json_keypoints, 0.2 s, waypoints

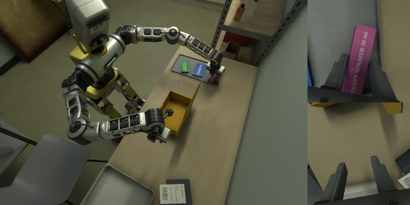R 527 -237 211, 0 0 -100, 100 0 0, 39. L 638 400 36, 16 28 -95, 96 -25 9, 35. Base. Camera 654 -424 908, -28 42 -86, 87 49 -5
{"right": {"points": [526.9, -237.2, 331.0, 497.2, -237.5, 211.0, 556.2, -237.3, 210.9]}, "left": {"points": [619.6, 365.9, 149.5, 665.0, 392.9, 38.3, 611.9, 406.7, 33.6]}, "base": [0.0, 0.0, 0.000]}

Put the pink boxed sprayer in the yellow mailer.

{"left": {"points": [619.6, 366.0, 149.8, 657.6, 394.9, 37.9, 619.4, 404.9, 34.5]}}
